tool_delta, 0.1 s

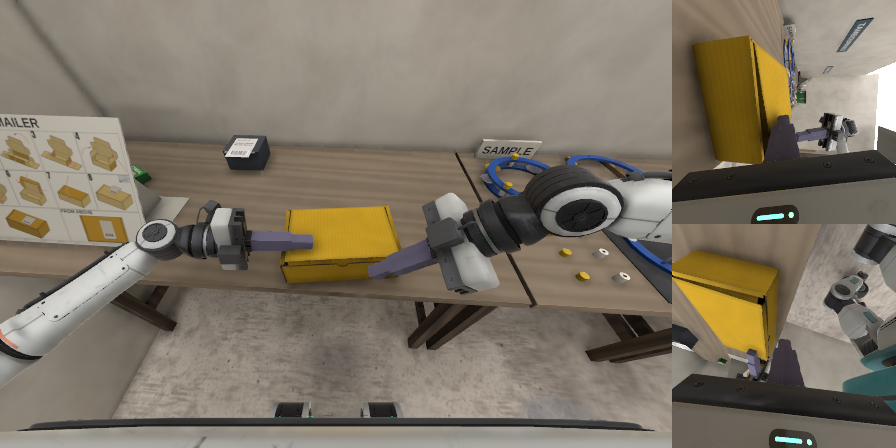R 74 355 197, -66 75 9, 4 15 -99, 0. L -60 372 276, 98 18 12, 17 -98 11, 0. Base. Head 0 49. Camera 1252, 0 75 66, 100 0 0

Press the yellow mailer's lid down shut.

R500500500 L500494501500500500500 B500500500
